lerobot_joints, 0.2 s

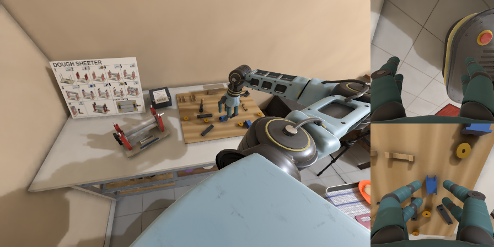R joints 88 115 -100 114 -94 79 27, 280 -530 866, 0 0 -100, -89 46 0, 37, tips 18 -27 132, 19 27 131, -19 27 131, -19 -27 131. L joints -14 22 -45 43 -163 19 -57, 92 290 374, 0 0 -100, 0 -100 0, 112, tips 19 66 131, 19 -66 131, -19 -66 131, -19 66 131. Torso joints 660. Base. Head -44 52. Camera 105 -54 1354, 44 -43 -78, -70 -72 0
{"right_j1.pos": 88.4, "right_j2.pos": 114.6, "right_j3.pos": -100.2, "right_j4.pos": 113.5, "right_j5.pos": -94.0, "right_j6.pos": 79.0, "right_j7.pos": 26.9, "right_grip.pos": 33, "right_thumb_x.pos": 18.3, "right_thumb_y.pos": -26.6, "right_thumb_z.pos": 131.6, "right_index_x.pos": 18.6, "right_index_y.pos": 26.7, "right_index_z.pos": 131.3, "right_middle_x.pos": -18.6, "right_middle_y.pos": 27.0, "right_middle_z.pos": 131.1, "right_ring_x.pos": -18.6, "right_ring_y.pos": -26.8, "right_ring_z.pos": 131.1, "left_j1.pos": -13.6, "left_j2.pos": 22.3, "left_j3.pos": -45.1, "left_j4.pos": 43.2, "left_j5.pos": -163.0, "left_j6.pos": 18.7, "left_j7.pos": -57.3, "left_grip.pos": 100, "left_thumb_x.pos": 18.6, "left_thumb_y.pos": 66.1, "left_thumb_z.pos": 131.0, "left_index_x.pos": 18.6, "left_index_y.pos": -66.1, "left_index_z.pos": 131.0, "left_middle_x.pos": -18.6, "left_middle_y.pos": -66.1, "left_middle_z.pos": 131.0, "left_ring_x.pos": -18.6, "left_ring_y.pos": 66.1, "left_ring_z.pos": 131.0, "t1.pos": 660.4, "forward.pos": 0.0, "left.pos": 0.0, "turn_left.pos": 0.0, "pan.pos": -44.3, "tilt.pos": 51.5}

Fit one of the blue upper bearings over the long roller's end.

{"right_j1.pos": 87.7, "right_j2.pos": 113.7, "right_j3.pos": -102.1, "right_j4.pos": 112.9, "right_j5.pos": -94.6, "right_j6.pos": 76.5, "right_j7.pos": 26.5, "right_grip.pos": 33, "right_thumb_x.pos": 18.3, "right_thumb_y.pos": -26.8, "right_thumb_z.pos": 131.6, "right_index_x.pos": 18.6, "right_index_y.pos": 27.2, "right_index_z.pos": 131.7, "right_middle_x.pos": -18.6, "right_middle_y.pos": 27.5, "right_middle_z.pos": 131.5, "right_ring_x.pos": -18.6, "right_ring_y.pos": -27.4, "right_ring_z.pos": 131.5, "left_j1.pos": -13.6, "left_j2.pos": 22.3, "left_j3.pos": -45.1, "left_j4.pos": 43.2, "left_j5.pos": -163.0, "left_j6.pos": 18.7, "left_j7.pos": -57.3, "left_grip.pos": 100, "left_thumb_x.pos": 18.6, "left_thumb_y.pos": 66.1, "left_thumb_z.pos": 131.0, "left_index_x.pos": 18.6, "left_index_y.pos": -66.1, "left_index_z.pos": 131.0, "left_middle_x.pos": -18.6, "left_middle_y.pos": -66.1, "left_middle_z.pos": 131.0, "left_ring_x.pos": -18.6, "left_ring_y.pos": 66.1, "left_ring_z.pos": 131.0, "t1.pos": 660.4, "forward.pos": -0.1, "left.pos": 0.1, "turn_left.pos": 0.0, "pan.pos": -44.3, "tilt.pos": 51.5}
